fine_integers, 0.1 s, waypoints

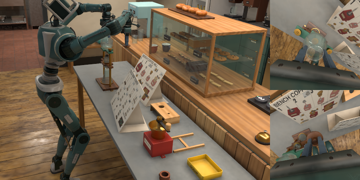R 503 -122 406, 0 0 -100, -29 -96 0, 20. L 433 91 421, 0 0 -100, 24 -97 0, 51. Base. Camera -421 -1993 982, 43 80 -42, 89 -46 3
50272,-12182,40550,31039,-4610,-13,2022,43344,9063,42136,31163,3799,20,5117,0,0,0

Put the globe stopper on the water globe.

50260,-12158,40566,30995,-4491,25,1241,43323,9077,42237,31189,3797,116,6918,-12,19,2
